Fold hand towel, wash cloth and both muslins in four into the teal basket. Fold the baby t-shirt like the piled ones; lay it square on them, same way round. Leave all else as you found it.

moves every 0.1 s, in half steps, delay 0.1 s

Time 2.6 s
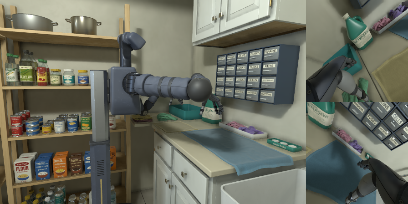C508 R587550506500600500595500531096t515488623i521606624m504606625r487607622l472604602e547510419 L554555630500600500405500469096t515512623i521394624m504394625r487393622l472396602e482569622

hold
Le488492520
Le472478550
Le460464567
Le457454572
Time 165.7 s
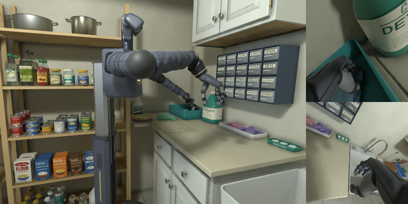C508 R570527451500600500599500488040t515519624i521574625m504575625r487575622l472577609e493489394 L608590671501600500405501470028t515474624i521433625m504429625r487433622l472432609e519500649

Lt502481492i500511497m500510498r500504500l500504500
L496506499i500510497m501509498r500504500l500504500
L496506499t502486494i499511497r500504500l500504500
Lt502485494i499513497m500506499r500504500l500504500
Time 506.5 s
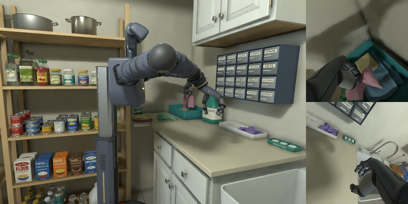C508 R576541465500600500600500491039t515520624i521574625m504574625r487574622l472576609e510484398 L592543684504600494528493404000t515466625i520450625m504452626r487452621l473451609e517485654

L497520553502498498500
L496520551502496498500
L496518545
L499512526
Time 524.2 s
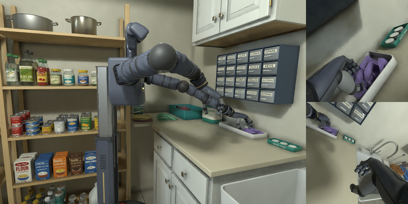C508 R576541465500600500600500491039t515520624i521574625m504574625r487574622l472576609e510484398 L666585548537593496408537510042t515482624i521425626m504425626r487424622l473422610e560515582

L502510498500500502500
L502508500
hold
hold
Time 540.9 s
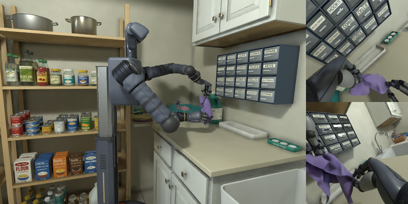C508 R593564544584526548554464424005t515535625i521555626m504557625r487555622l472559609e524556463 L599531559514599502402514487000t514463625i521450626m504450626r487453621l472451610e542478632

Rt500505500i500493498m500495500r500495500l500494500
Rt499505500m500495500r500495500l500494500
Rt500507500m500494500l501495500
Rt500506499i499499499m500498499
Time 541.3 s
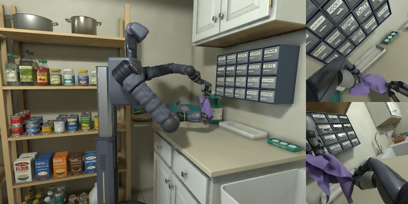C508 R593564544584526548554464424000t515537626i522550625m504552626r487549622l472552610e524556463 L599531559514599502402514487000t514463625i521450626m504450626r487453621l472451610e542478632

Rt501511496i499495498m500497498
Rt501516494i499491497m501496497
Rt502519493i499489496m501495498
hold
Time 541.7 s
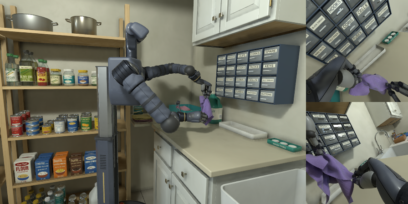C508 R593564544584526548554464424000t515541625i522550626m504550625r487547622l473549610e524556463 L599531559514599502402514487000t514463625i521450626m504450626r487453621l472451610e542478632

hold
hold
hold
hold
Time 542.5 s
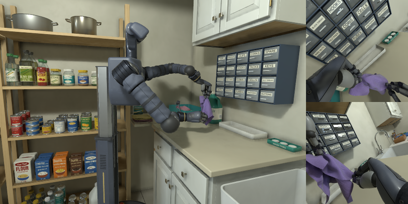C508 R593564544584526548554464424000t515542625i522550626m504549625r487547622l473549610e524556463 L599531559514599502402514487000t514463625i521450626m504450626r487453621l472451610e542478632

hold
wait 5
Lt502485495i499508497m500503498r500498501l499497500
Lt502497497i500496500m500493499r499488502l497489501
Lt501511499i500483501m500484500r500479501l498480501
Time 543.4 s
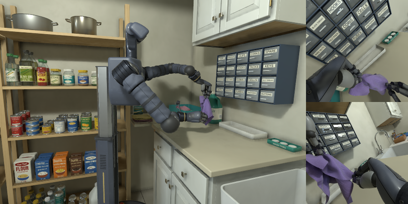C508 R593564544584526548554464424000t515542625i522550626m504549625r487547622l473549610e524556463 L599531559514599502402514487000t514464625i521450626m504449626r487452621l472451610e542478632

Lt501515500i500479501m500479501r499476501l500480500
Lt500516501i500482499m500485500r501486499l502487499
Lt500508500i500490498r501494499l501493499
Li500496499l501495499
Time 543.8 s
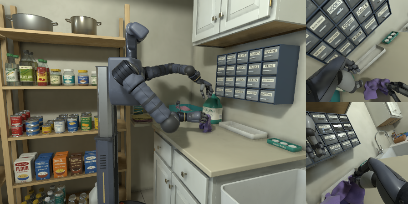C508 R593564544584526548554464424000t515542625i522550626m504549625r487547622l473549610e524556463 L599531559514599502402514487031t515476625i521431626m504430626r487428623l471429610e542478632

Lm500499500
hold
hold
hold
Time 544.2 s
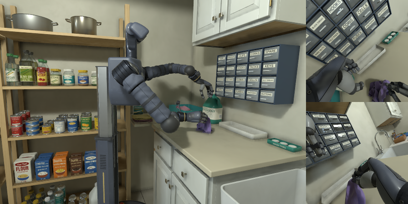C508 R593564544584526548554464424000t515542625i522550626m504549625r487547622l473549610e524556463 L599531559514599502402514487036t515479624i521427625m504428625r488427622l472425609e542478632

hold
hold
hold
R500486484495500509500 L491498525494498501500
R498472468492498517500 L484498550488498499500
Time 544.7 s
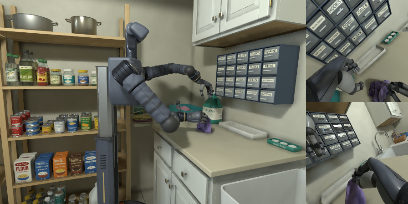C508 R593564544584527548555465424000t515542625i522550626m504549625r487547622l473549610e524556463 L599531560514599501402514487036t515479624i521427625m504427625r488427622l472424609e542478632

R497464458489498522500 L478498567484496500500e436516566
R497460458487498524500 L476500569482496500500e426516568
R501456456487498526500 L478498565480496500500
R503456457487498526500e520466465 L483500557480496500500
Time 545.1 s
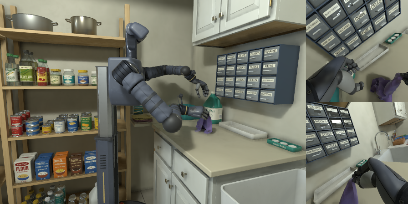C508 R592556535577544546561468428000t515542625i522551626m504549625r487547622l473549610e526552454 L594531573514598489402512482036t515479624i521427625m504427625r488427622l472424609e529482645

R506454465485498528500e528460478 L489500542480494500500
R507450473486498530500e529462490 L493504525478494501500
R507448479484498530500e532462502 L495506511476494499500
R510448483484498530500e533458510 L497510504475494497500
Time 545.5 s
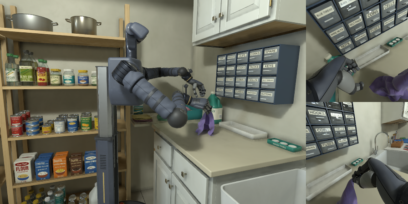C508 R593547528565564541569474432000t515542625i522551626m504549625r487547622l473549610e531545448 L592531581515595474403508477036t515479624i521427625m504427625r488427622l472424609e516487654

R510446485484498530500e536452516 L496516500475494495500
R508446485484498530500 L494522499475492495500
R508446487484498530500 L492526497475492497500
R509448491486498530500e537436520 L492530497475494497500
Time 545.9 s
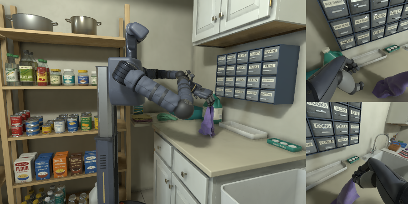C508 R594536524547582533575482436000t515543625i522551626m504549625r487547622l473549610e538535451 L591534580519588458405507470036t515479624i521427625m504427625r488427622l472424609e510490658

R507448493486498530500e538422513 L493534495475494497500
R507450493485498528500e534418512 L493536491477494497500
R505452493487498526500e528418511 L493536489479494497500
R505456495487498526500e525406505 L494536487479494497500
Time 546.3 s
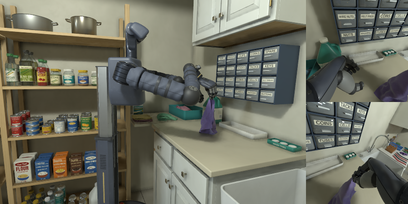C508 R595525522528593524578492439000t515543624i522551626m504549625r487547622l473549610e546520455 L589541578523579444406503465036t515479624i521427625m504427625r488427622l472424609e505494659

R504460498489498524500e519406506 L494534485481494496500
R504464500490500519500e511422505 L494530487486496498500
R502478500493500511500e504456503 L497518490492498499500
R500492500e502482504
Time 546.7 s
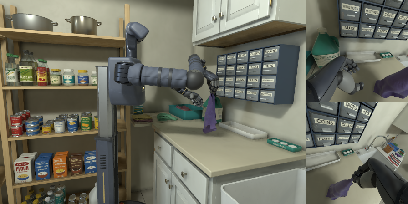C508 R595517521513598517580500439000t515543624i522551626m504549625r487547622l473549610e550501456 L588548575527571435408500462036t515479624i521427625m504427625r488427622l472424609e506496659

hold
hold
hold
hold
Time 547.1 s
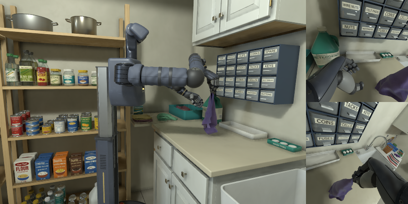C508 R595517521512598516580500439000t515543624i522551626m504549625r487547622l473549610e550499456 L589548575527571435408500461036t515479624i521427625m504427625r488427622l472424609e506497659

hold
hold
hold
hold
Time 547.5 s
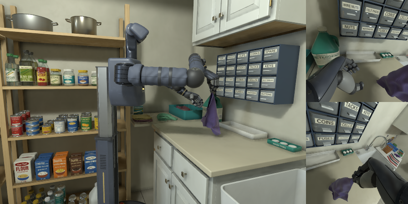C508 R595517521512598516580500439000t515543624i522551626m504549625r487547622l473549610e550499456 L589548575527571435408500461036t515479624i521427625m504427625r488427622l472424609e506497659

hold
hold
hold
hold
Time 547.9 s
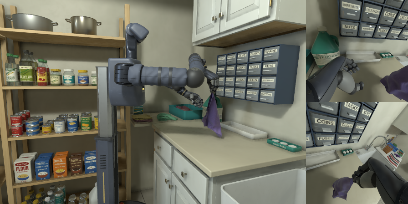C508 R595517521513598516580500439000t515543624i522551626m504549625r487547622l473549610e550499456 L589548575527571435408500461036t515479624i521427625m504427625r488427622l472424609e506497659

hold
hold
hold
hold
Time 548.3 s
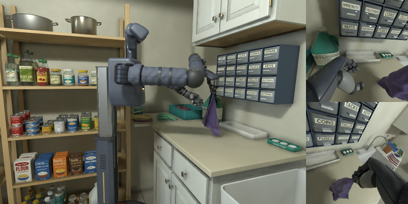C508 R595517521512598516580500439000t515543624i522551626m504549625r487547622l473549610e550499456 L589548575527571435408500461036t515479624i521427625m504427625r488427622l472424609e506497659

hold
hold
hold
hold
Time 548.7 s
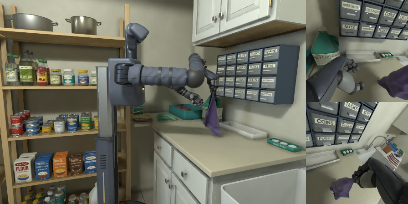C508 R595517521513598516580500439000t515543624i522551626m504549625r487547622l473549610e550499456 L589548575527571435408500461036t515479624i521427625m504427625r488427622l472424609e506497659

hold
hold
hold
hold
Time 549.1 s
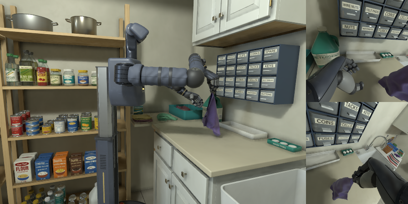C508 R595517521513598516580500439000t515543624i522551626m504549625r487547622l473549610e550499456 L589548575527571435408500461036t515479624i521427625m504427625r488427622l472424609e506497659

hold
hold
hold
hold
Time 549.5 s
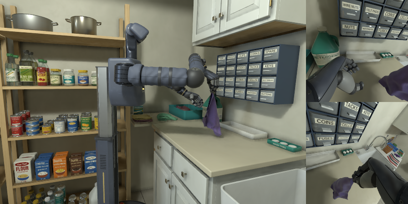C508 R595517521513598516580500439000t515543624i522551626m504549625r487547622l473549610e550499456 L589548575527571435408500461036t515479624i521427625m504427625r488427622l472424609e506497659

hold
hold
hold
hold
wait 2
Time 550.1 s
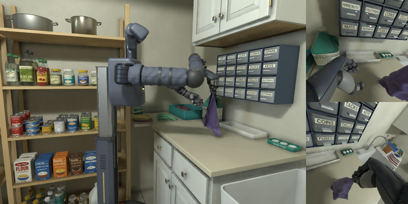C508 R595517521513598516580500439000t515543624i522551626m504549625r487547622l473549610e550499456 L589548575527571435408500461036t515479624i521427625m504427625r488427622l472424609e506497659

hold
hold
R498500500500506500500e500486502 L495502493500496498500t500498500i500502500m500502500r500502500l500502500
R498500502500514500500 L490506485497490494500t500495500m500501500
R500500504502520500500e503466510 L489508479497488492500t500498500m500502500r500501500
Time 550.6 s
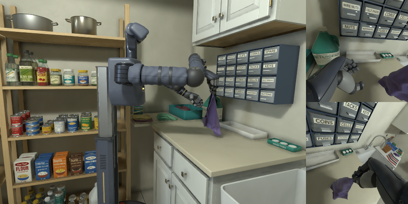C508 R595517521513598516578500437000t515543624i522551626m504549625r487547622l473549610e550498456 L588548574529571436409501459035t515478624i521428625m504428625r488428622l472425609e506497659

R500500504502522500500e501456508 L489508477497488492500t500496500i500502500
R500498504500522500500e499450512 L489506477497486490500t500501500i500501500
R499500504500522500500e500460520 L487508475497484490500
R500498504500524500500e499458520 L487506473497484490500i500499500
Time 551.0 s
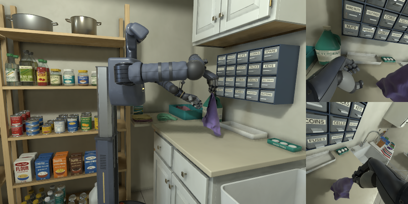C508 R595517522516598514567500425000t515543624i522551626m504549625r487547622l473549610e550490459 L586550569540567438413506450030t515475624i521430625m504430625r488429622l472426609e511499657

R500498504500526500500e499462526 L486506471497484488500
R499500506500528500500e498466531 L484510472497484488500
R499498506500528500500e496462529 L484510472497484490500
R499500506500526500500e493462527 L484510470497484490500
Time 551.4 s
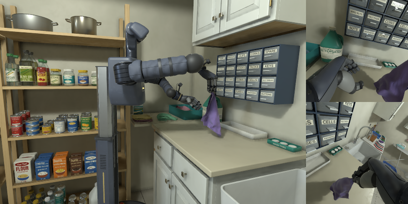C508 R595517523518598511550500414000t515543624i523551626m504549625r487547622l473549610e550482464 L583552563553561442421511440032t515477624i521429625m504430625r488429622l472426609e520504652

R501498506500526500500e494468531 L486508469499484488500e547548458
R501500506500528500500e494474533 L486510469499484488500e539560455
R501500506500528498500e494474533 L486510469497482488500e533568454
R499500506500526498500e492476531 L486510471497482490500e524570451
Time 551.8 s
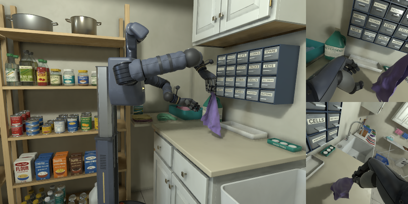C508 R596517525520598507532500405000t515543624i523551626m504549625r487547622l473549610e548475471 L581553557565555448430516431032t515477624i521429625m504430625r488429622l472426609e530514643

R499500506500526500500e492480531 L486510471497484490500e516568452
R499498506502524500500e492482531 L487508473497486490500e510562452
R500498504500524500500e492484531 L487508473497486490500e510558450
R500498504500522500500e492488531 L489508475497486490500e508552451
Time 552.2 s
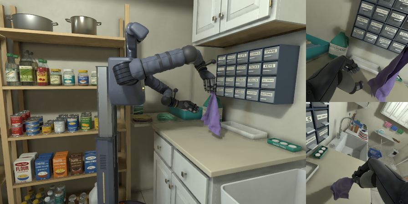C508 R596517526522597503513500401000t515543624i522551626m504549625r487547622l473549610e547470478 L578555552574549455440519422032t515477624i521429625m504430625r488429622l472426609e534528633

R500500504500522500500e492490529 L489508477497486490500e504548453
R500500504500520500500e491490527 L489508479497488492500e501544458
R499500504500516500500 L492506481499490492500e497538462
R498500502500510500500 L495502489500494496500
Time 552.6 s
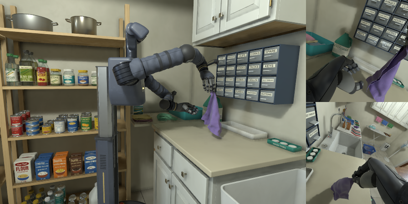C508 R596517527522598500497500400000t515543624i522551626m504549625r487547622l473549610e545468484 L576556547581543461449521417032t515477624i521429625m504430625r488429622l472426609e535539623

R500500500
hold
hold
hold
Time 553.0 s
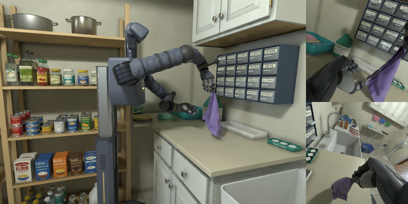C508 R596517527522598499494500400000t515543624i522551626m504549625r487547622l473549610e545468486 L576557546583543463451521416032t515477624i521429625m504430625r488429622l472426609e535542620

hold
hold
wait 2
L509504495t500499500i500501500r500505500l500505500
L517510492t500495499i500503499m500502499e493512495
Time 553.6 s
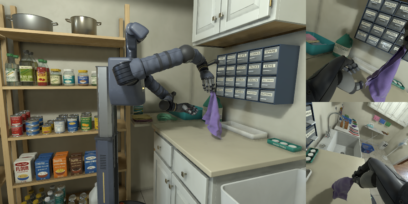C508 R596517527522598499495500400000t515543624i522551626m504549625r487547622l473549610e545468486 L576557546582543463451521416032t515477624i521429625m504430625r488429622l472426609e535542620

L523512489t500497500i500503500m500503500r500503500l500503500e485522494
L527514487t500498500i500501500m500501500r500501500l500501500e483524492
L529514486500500498500t501494499i500503500m500501500l500501500e483524490
L529514486t500501500i500501500e482524488
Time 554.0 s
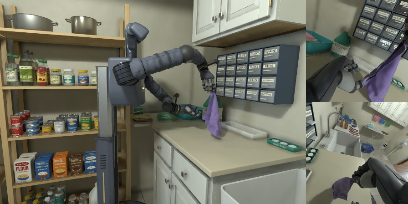C508 R596517527522598499495500400000t515543624i522551626m504549625r487547622l473549610e545468486 L582560544583542463451522416026t515473624i521432625m504432625r488433622l472431609e533545619

L527514487t500496499i500503499m500502499e482524488
L527514487t499502501i500501500m500502500e484524486
L525512489t500498500m500500501e488520487
L521510489t501493499i500503500m500501500r500504500l500504500e493514489
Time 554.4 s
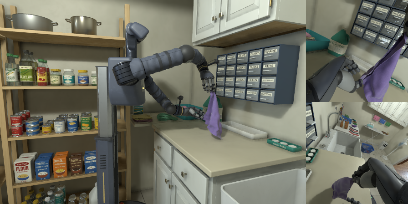C508 R596517527522598499495500400000t515543624i522551626m504549625r487547622l473549610e545468486 L588563541583542463451522416022t515471624i521434625m504433625r488433622l472431609e529551616

Lt500501500i500499500m500499500r500501500l500501500e495506493
Li500499501m500501500r500499500l500499500
Lt499505501
L500500500
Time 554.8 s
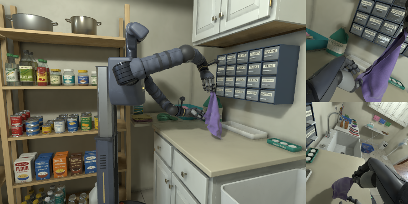C508 R596517527522598499495500400000t515543624i522551626m504549625r487547622l473549610e545468486 L590564540583542463451522416022t515471624i521434626m504433625r488434622l472432609e528552614

hold
hold
hold
L500496500t500497500i500505499m500502500r500503500l500503500
L500494500t500495500i500507499m500505500r500506500l500505500e492508499
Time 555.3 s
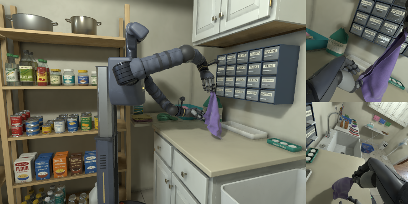C508 R596517527522598499495500400000t515543624i522551626m504549625r487547622l473549610e545468486 L590564540583542463451522416023t515472624i521434626m504434625r488433622l472432609e528552614

Lt500495500l500505500e490510499
Lt500496500i500504500m500505500r500506500l500505500
Lt500496500i500504500m500505500r500506500l500505500
Lt500496500i500504500m500505500r500506500l500505500
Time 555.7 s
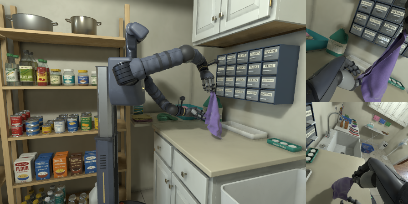C508 R596517527522598499495500400000t515543624i522551626m504549625r487547622l473549610e545468486 L590563540583542463451522416011t515467624i521441625m504440625r488440622l472438609e527554614

Lt500496500i500504500m500505500r500506500l500505500
Lt500496500i500504500m500505500r500506500l500505500
Lt500496500i500504500m500505500l500505500
Lt500496500i500504500m500504500
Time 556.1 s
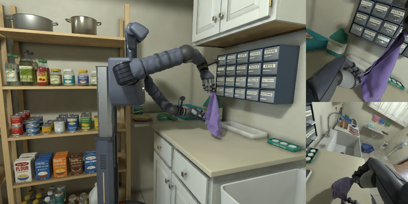C508 R596517527522598499495500400000t515543624i522551626m504549625r487547622l473549610e545468486 L590563540583542463451522416001t515462624i521446625m504446625r488448622l472444609e527554614

Lt500495500i500505500m500505500r500504499l501505500
Lt500494500i500506499m500505500l501505500
Lt500493500
Lt500494499i500504499m500502499
